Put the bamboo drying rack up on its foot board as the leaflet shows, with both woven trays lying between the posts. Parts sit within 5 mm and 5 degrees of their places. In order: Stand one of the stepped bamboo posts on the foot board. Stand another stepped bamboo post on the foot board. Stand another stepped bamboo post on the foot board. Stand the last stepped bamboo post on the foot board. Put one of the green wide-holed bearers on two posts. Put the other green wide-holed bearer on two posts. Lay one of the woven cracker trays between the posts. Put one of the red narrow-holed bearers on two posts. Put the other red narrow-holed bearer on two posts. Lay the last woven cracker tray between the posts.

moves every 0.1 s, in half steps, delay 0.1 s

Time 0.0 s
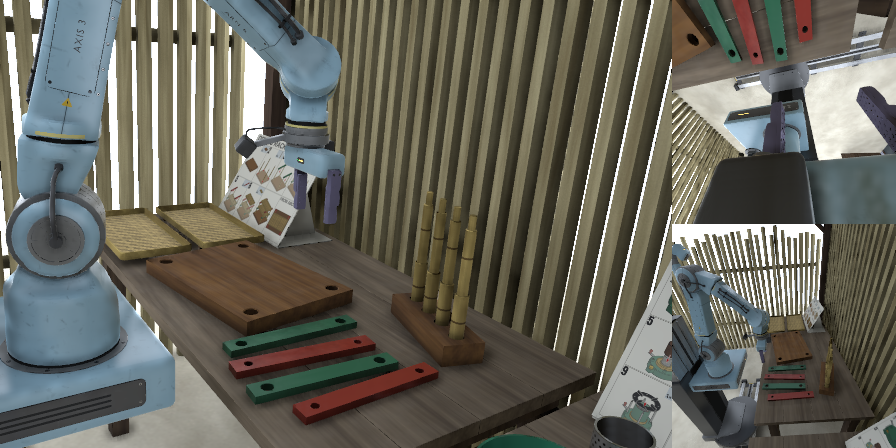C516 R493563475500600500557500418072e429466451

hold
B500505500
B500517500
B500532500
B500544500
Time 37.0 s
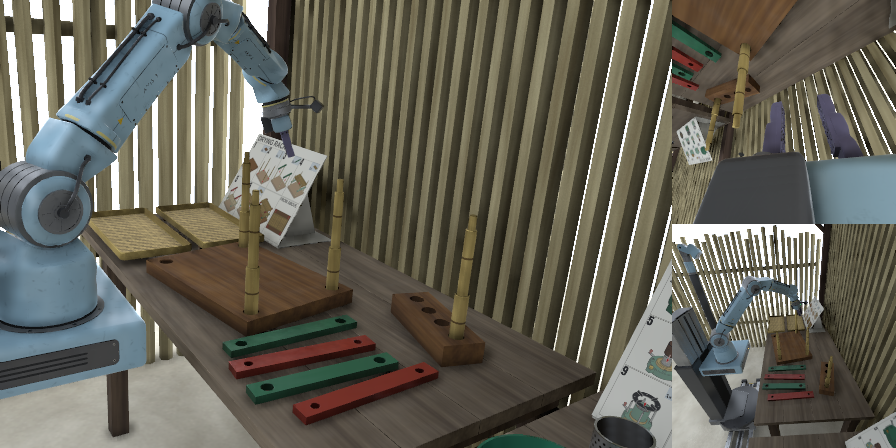C516 R483566599534594504487501599034e438491523

R577498426500514500500
R578498427500514500500
R576498428500514500500
R577498426498514499500
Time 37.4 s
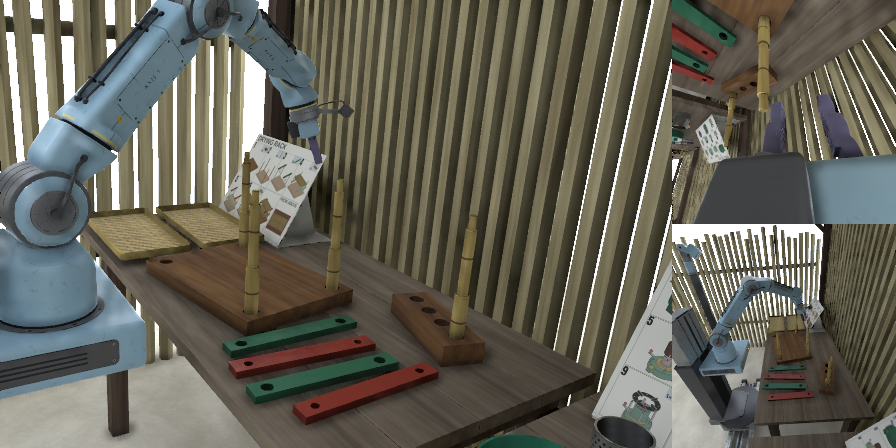C516 R500565583534594501497500600034e443489515

R576498428498514499500
R578498427500516500500
R577498424500514500500
R577498426500514500500
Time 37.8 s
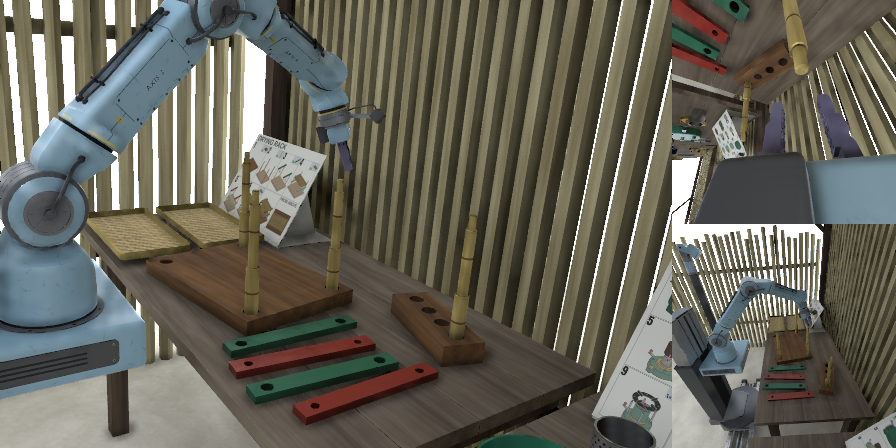C516 R517565566534594496509501600034e450490508

R576498428500514500500
R576498428501514498500
R577498426501514498500
R576500428500514500500
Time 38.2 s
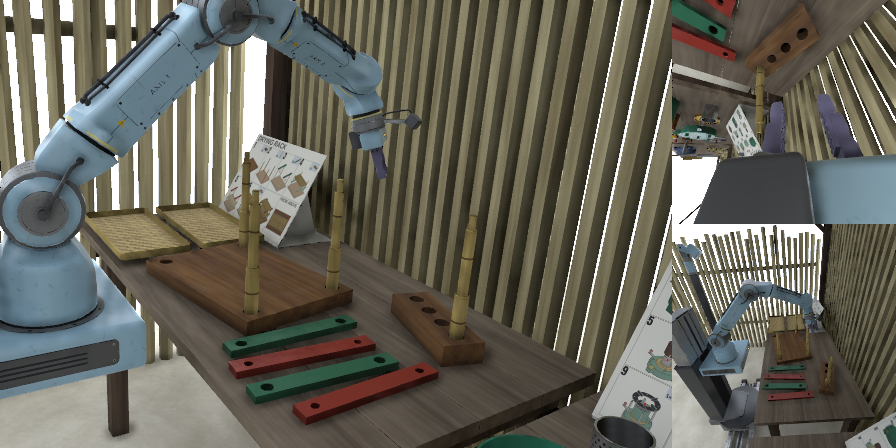C516 R533564550534594493519500598034e457492502

R576502428500514500500
R577506426500514500500
R577508426500514500500
R575510430500514500500
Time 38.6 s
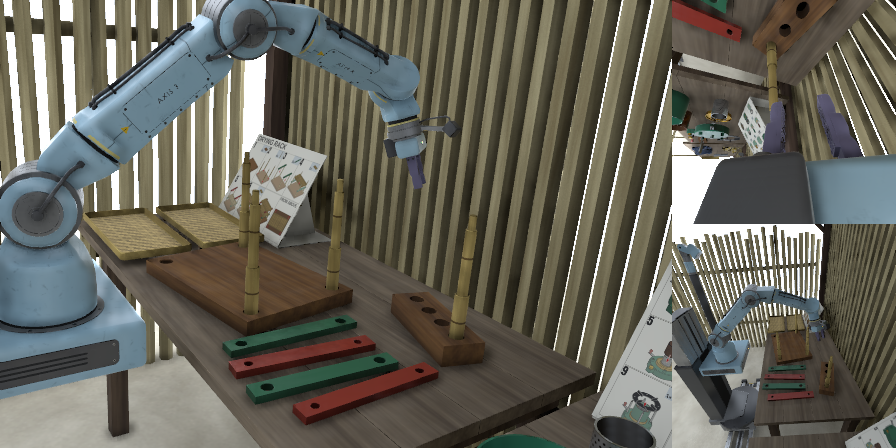C516 R552565531533594489531501595034e466499497

R570510432501512498500
R555510445501510498500
R536508465500506500500
R518504484498504499500
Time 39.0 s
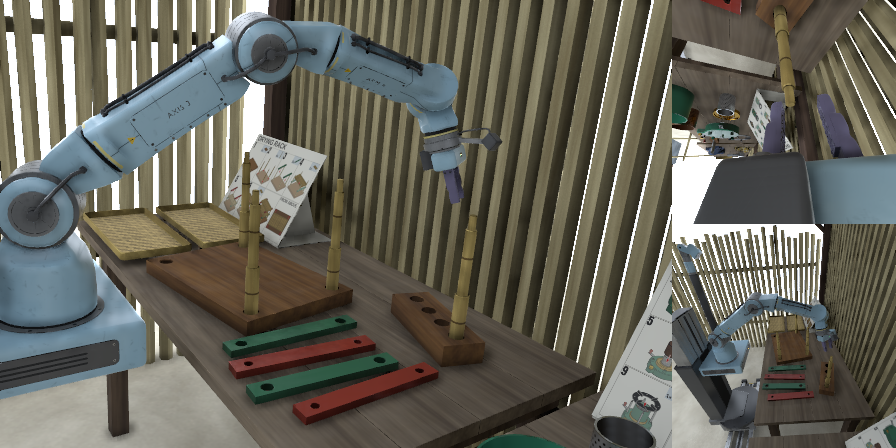C516 R564568520532594487538500593034e474507494

hold
hold
R500500500
hold
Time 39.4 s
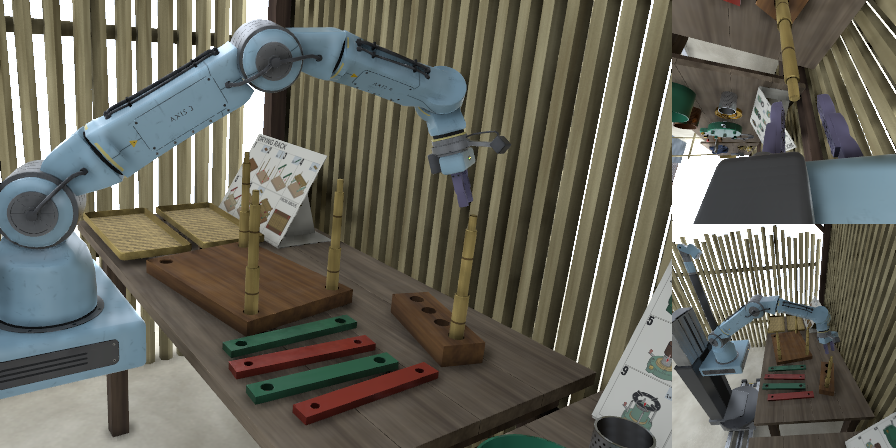C516 R565568519532594486539501592034e474507494

hold
R504516500
R508534497502500501500
R511550494
R514552493
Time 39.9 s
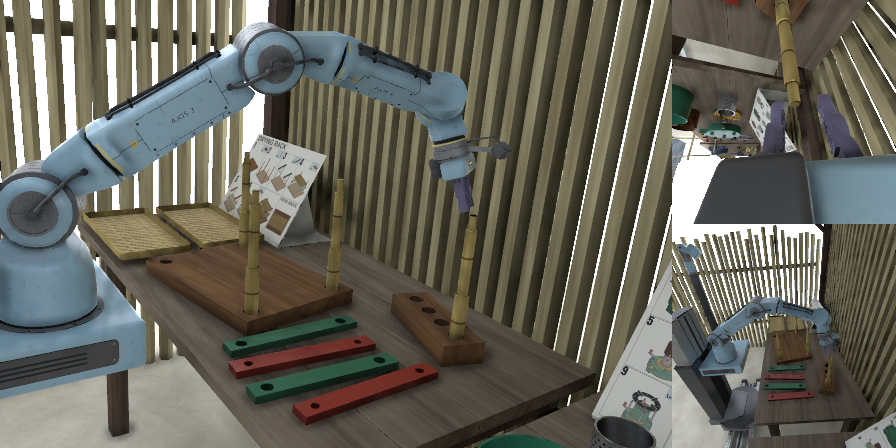C516 R566573518532594487539500592034e476510494

R513550495
R513546495
R509536495
R506528496
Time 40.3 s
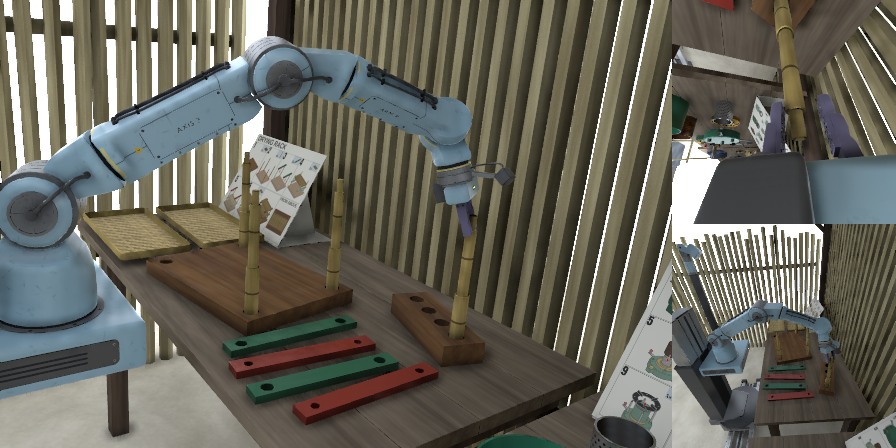C516 R569583517532594487539500592034e479515494

R503514499
hold
R500500500
R500500500500500500466
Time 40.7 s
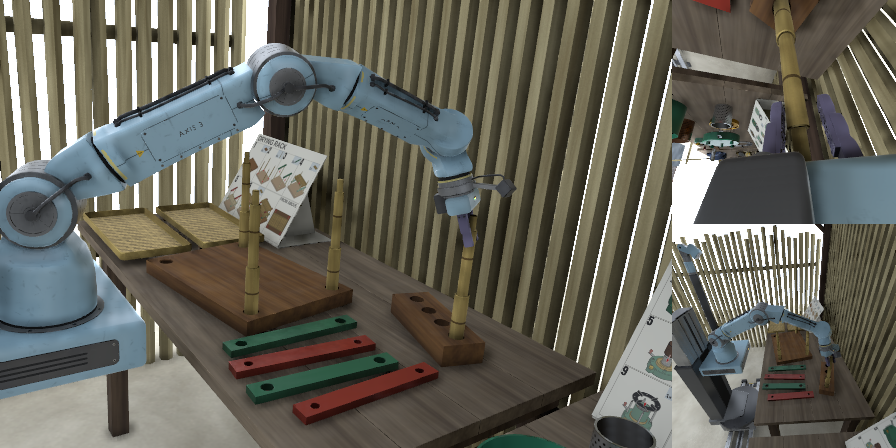C516 R569586517532594487538500592034e480516494

hold
R500500500
hold
hold
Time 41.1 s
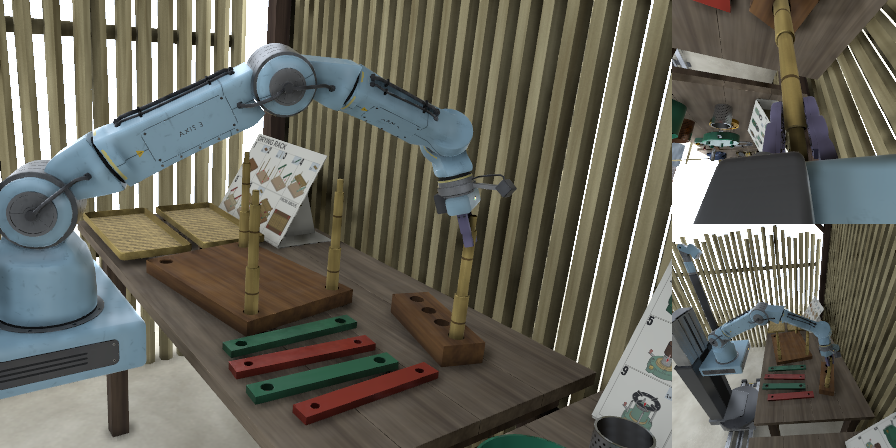C516 R569586517532594487538500592020e480516494

hold
hold
hold
R500480500
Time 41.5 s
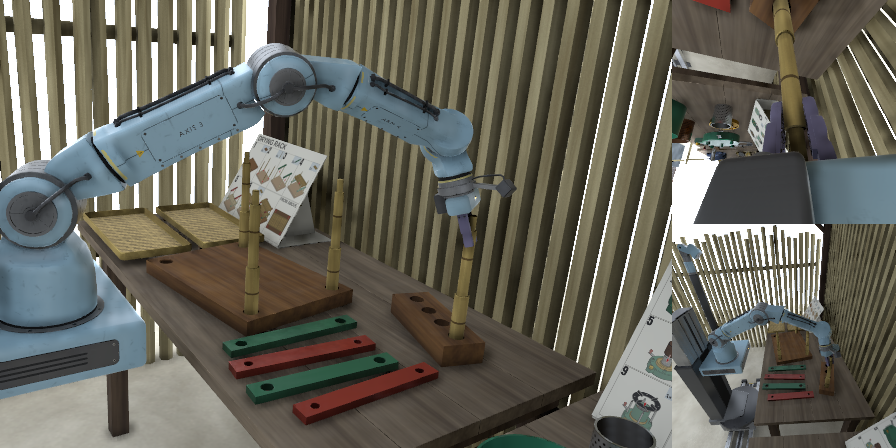C516 R569586517532594487539500592019e480516493

R500458500
R500436500500500500500
R494430504
R467438517500504500500
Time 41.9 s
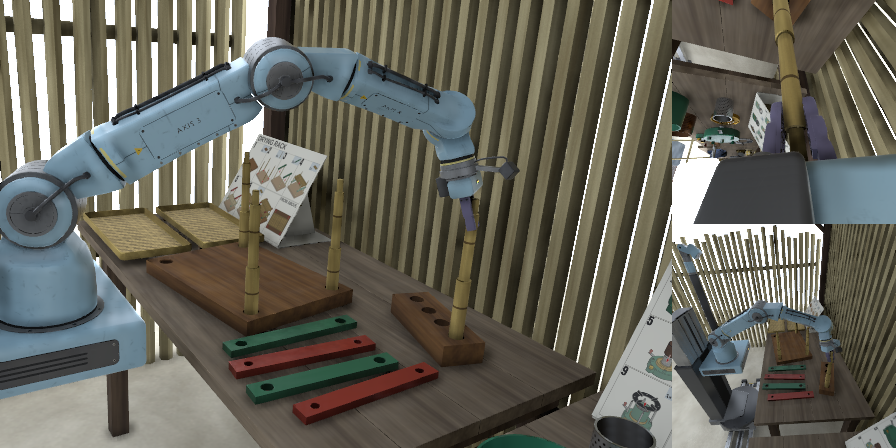C516 R569574517532594487539500592019e478512494

R437454530500508500500
R418476541500510500500
R407492546500512500500
R405500547499512502500
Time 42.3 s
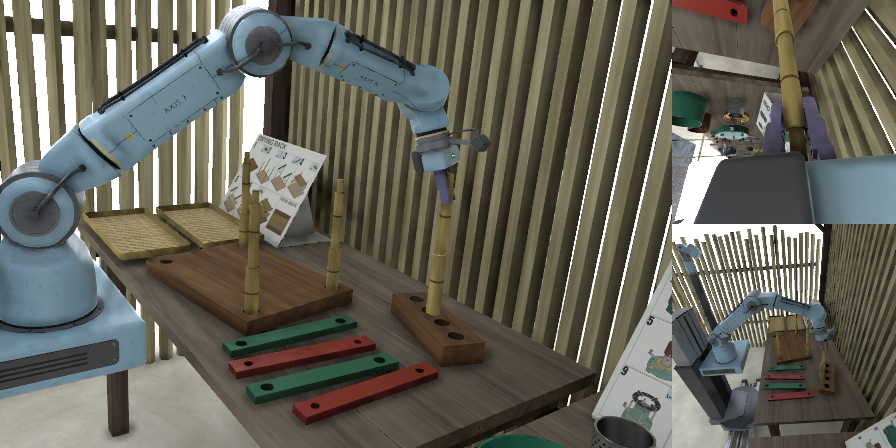C516 R552568525531594485545500589019e466499497

R405498547499512502500
R407500546500512500500
R405500545500512500500
R403500546499512502500
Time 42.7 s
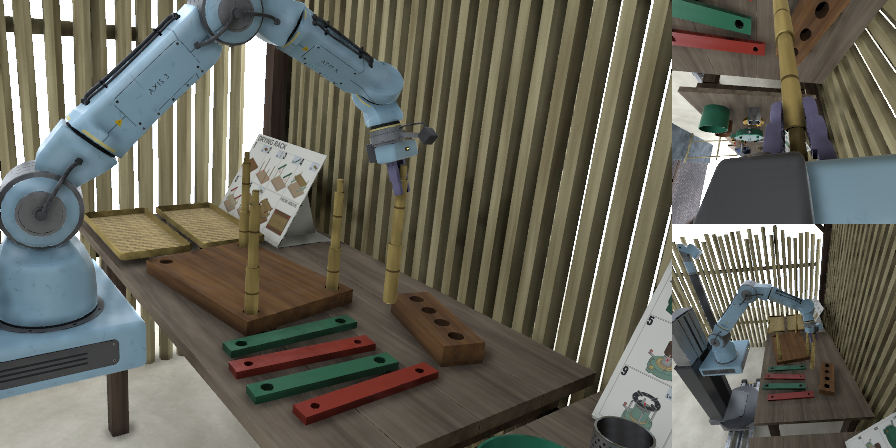C516 R531568535529594482553500585019e453489502

R405498547499512502500
R407498546500510500500
R405500545500510500500
R403500546500512500500
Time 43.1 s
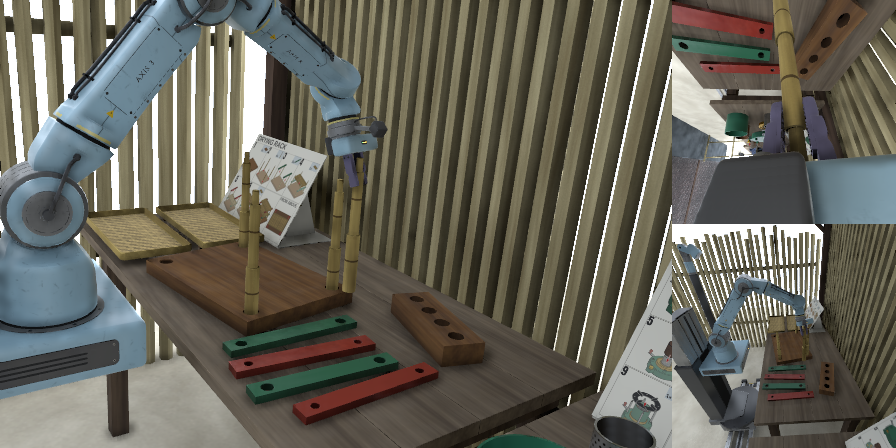C516 R510568546528594479560500580019e442484506

R405500547500512500500
R405500547499512502500
R405498547499512502500
R405500547500512500500
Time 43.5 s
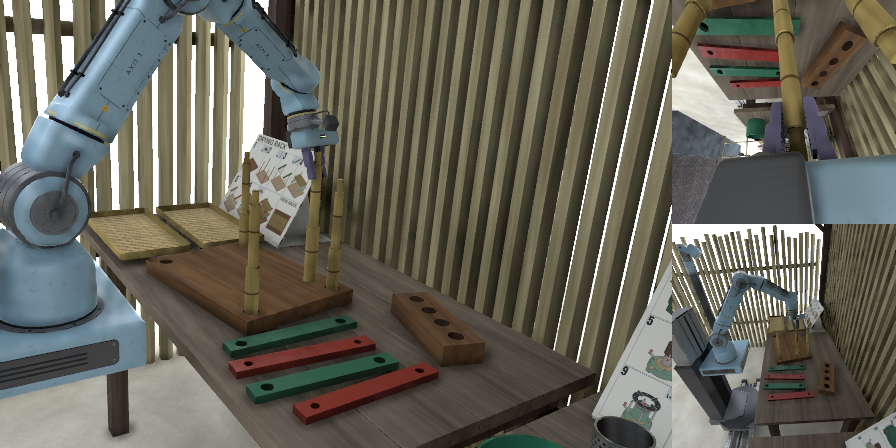C516 R489567556525594477567500574019e433481510

R405500545500512500500
R405498547500512500500
R405500547499512502500
R402500548499512502500
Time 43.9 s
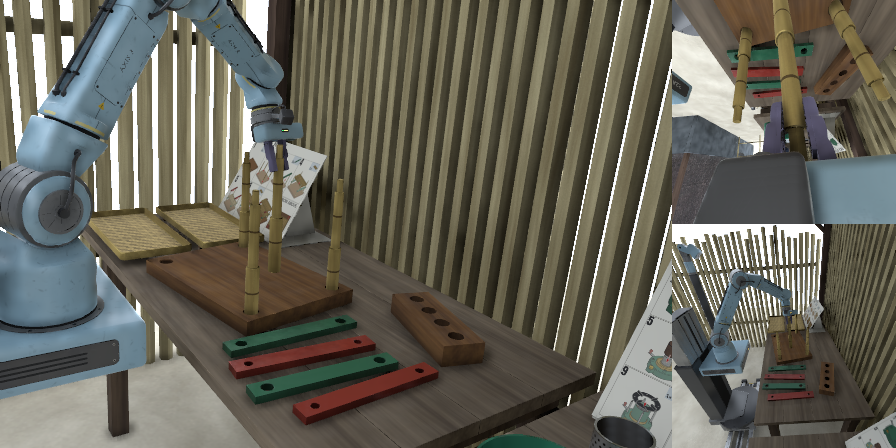C516 R469567566523594475574500568019e425480515

R402500548500512500500
R405500545500510500500
R405500547500510500500
R405500547500512500500
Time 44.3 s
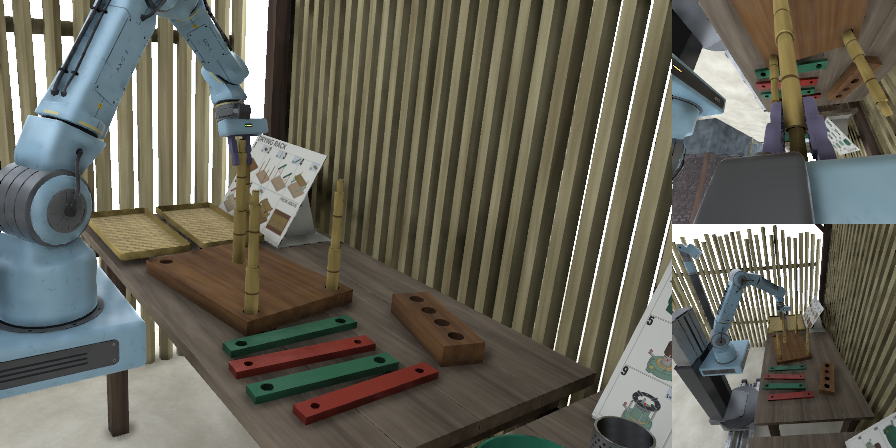C516 R447567577521594473579500561019e418481521

R405500545499512502500
R405500547499512502500
R405500547500512500500
R405500545500510500500
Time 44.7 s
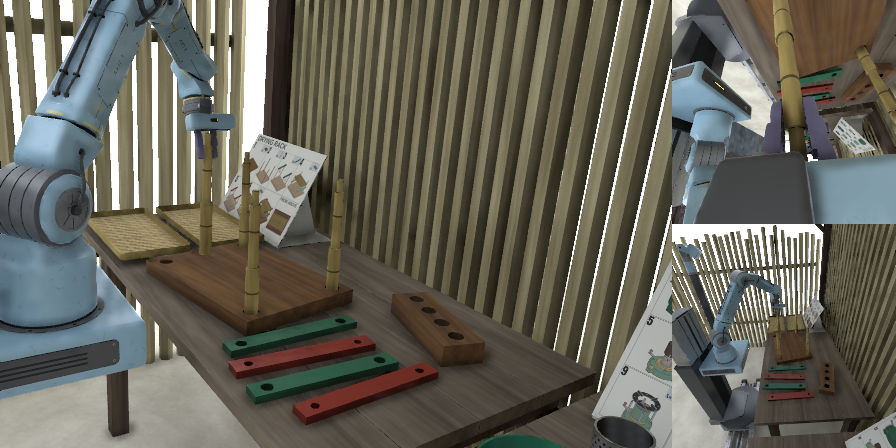C516 R426568587518594471585500553019e411484528

R405502545500510500500
R410514545500512500500
R424526537500510500500
R451536523
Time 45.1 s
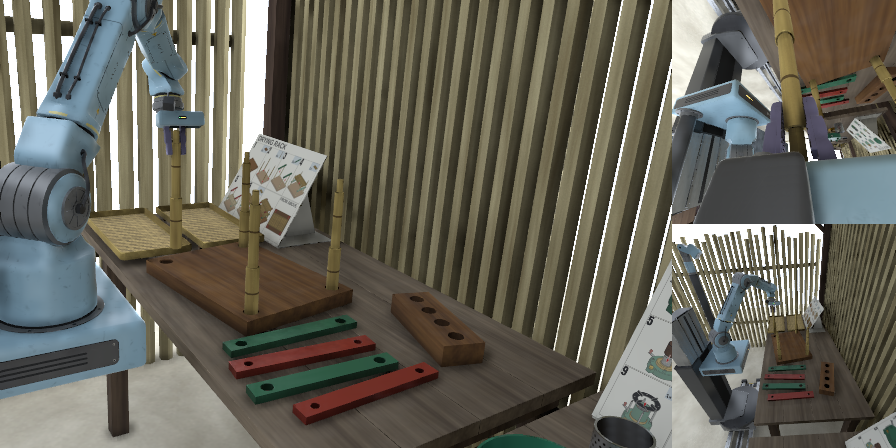C516 R406571597516594469589500546019e404490537

R479540509499502502500
R497526501
hold
hold
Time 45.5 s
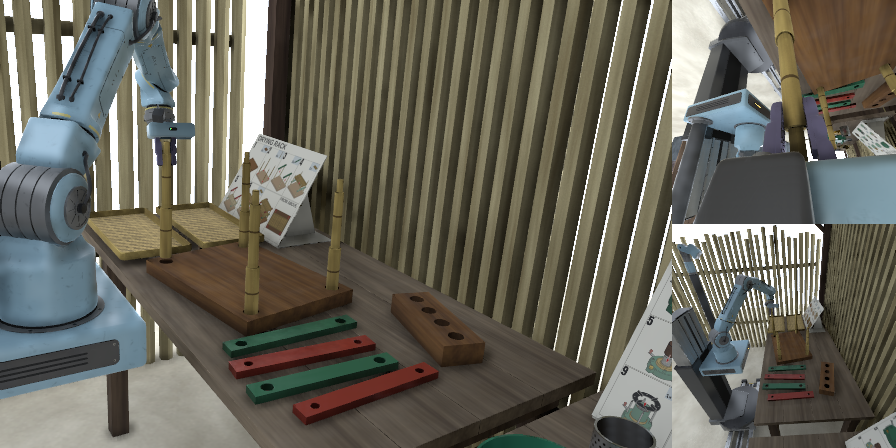C516 R404576598515594469589501546019e403493540

hold
hold
R500504500501500498500
R499508502
R499516502501500498500
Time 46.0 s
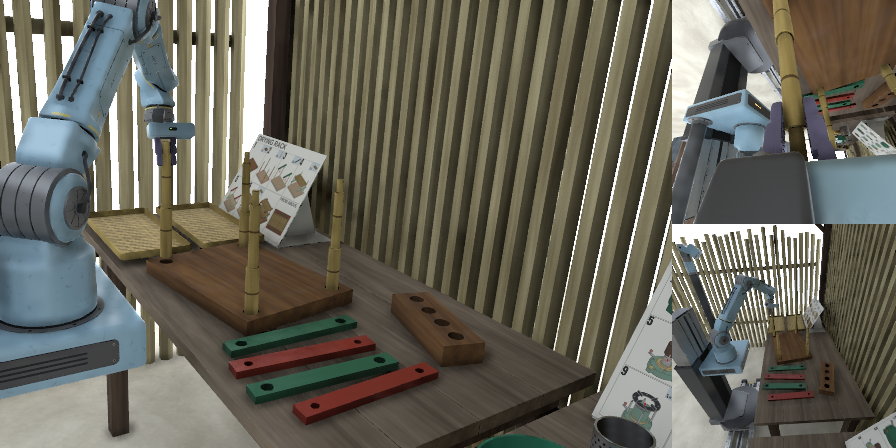C516 R404577598516594469589500546019e403493540

R500524500
R500528500
R500528500
R500528500
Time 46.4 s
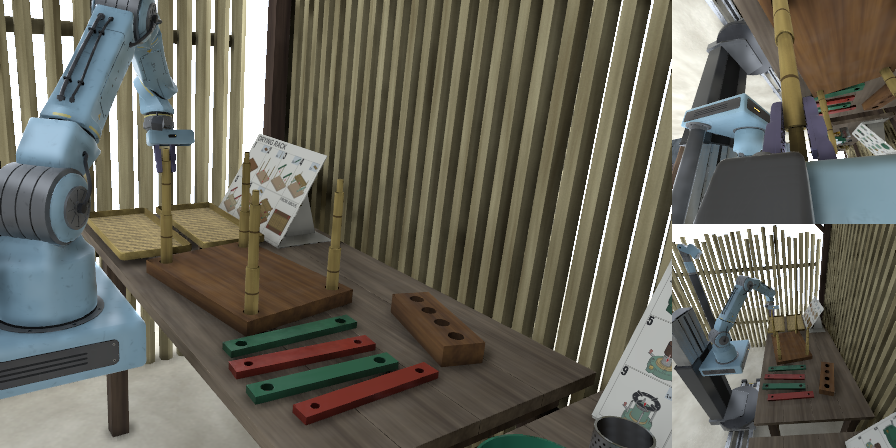C516 R404582598516594469589500546019e403495542

R500524500
R500514500
R500504500
hold
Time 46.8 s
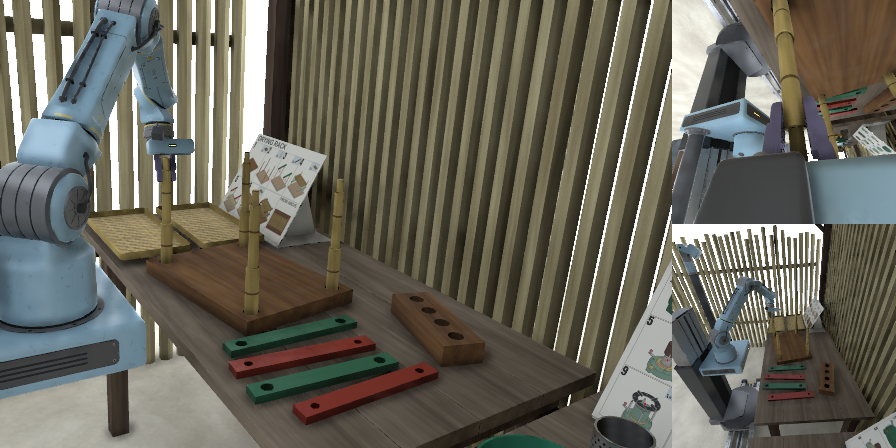C516 R404586598516594469589500546019e404496544

hold
R500502500500500500515
hold
hold
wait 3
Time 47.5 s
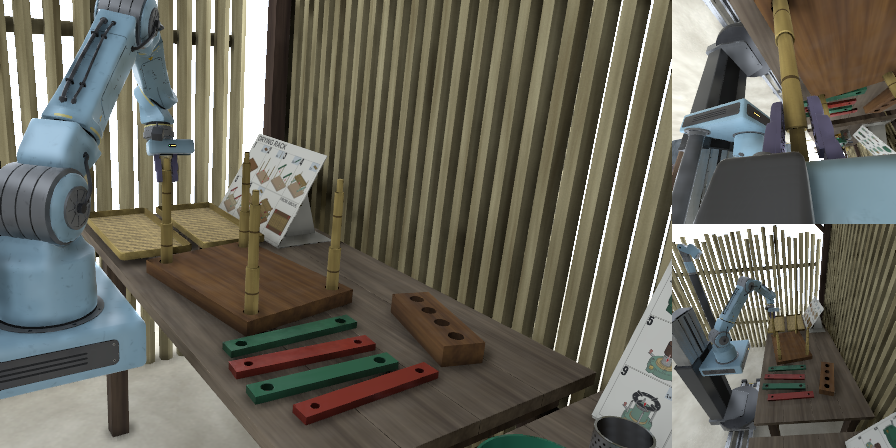C516 R404586598516594469589500546034e404496544

hold
hold
R497480503
R492458503
R492430510502502501500
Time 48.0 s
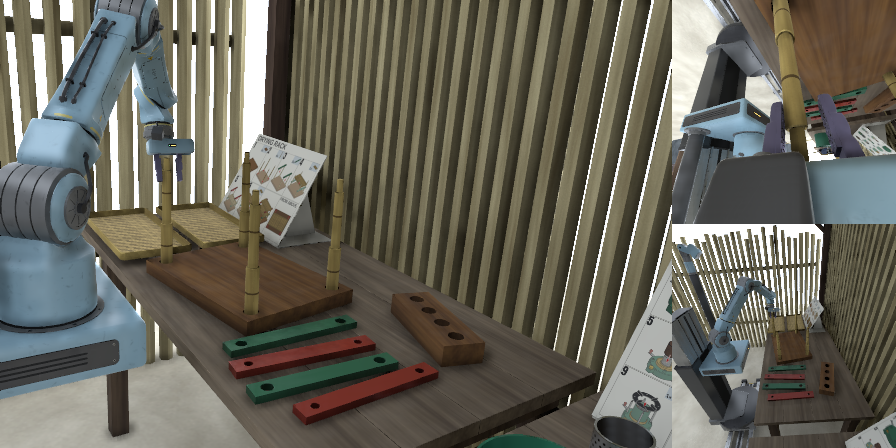C516 R404582598516594469589499546035e403494542

R500416511502504501500
R531426489502510501500
R562456461504518502503
R581480445506522502500
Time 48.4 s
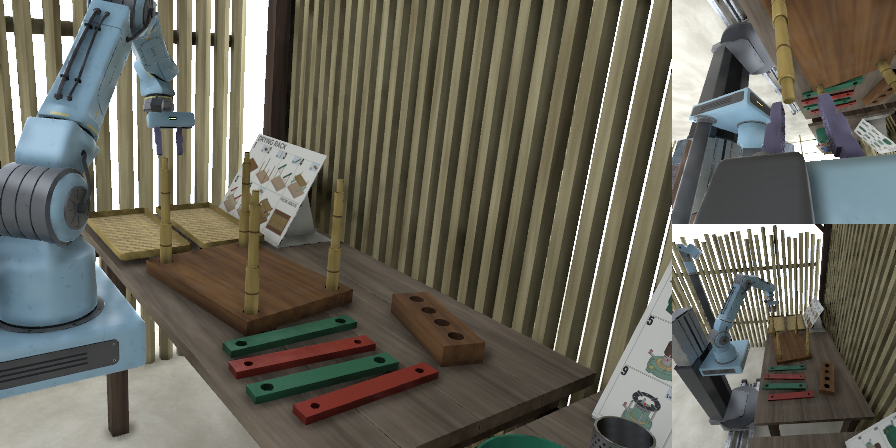C516 R407568597514594470591499541035e405488535

R586494440506524502500
R586500439506524502500
R589502438506524502503
R589502438506524502500
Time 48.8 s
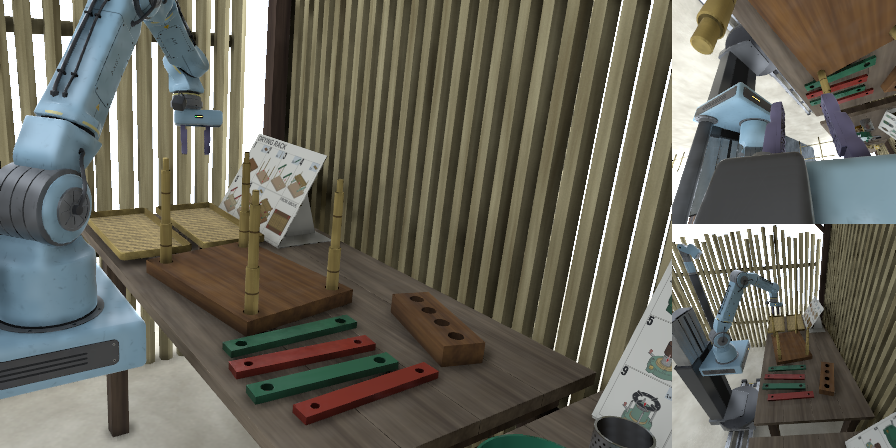C516 R426566584507596473597500523040e413481523

R588500439506524500500
R586500440506524500500
R586500439506524500504
R588500439506524500500
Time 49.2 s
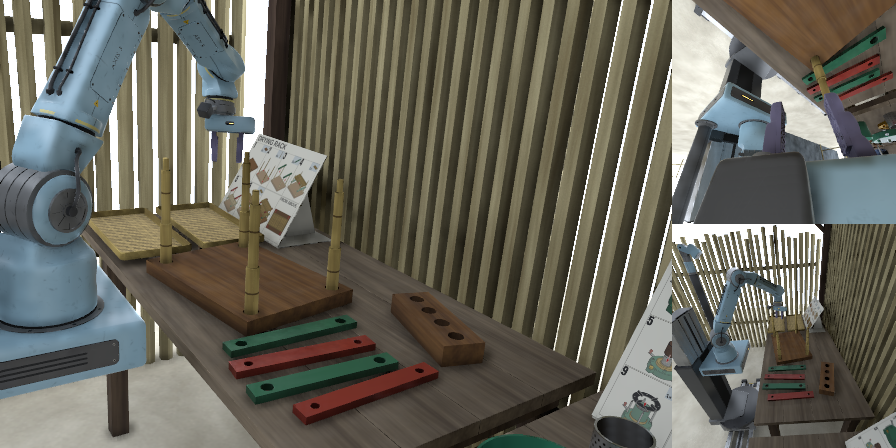C516 R446567570501597477600500505043e419478514

R588500439507522499500
R589502438507524499500
R586504439507524499503
R585516442507526499500
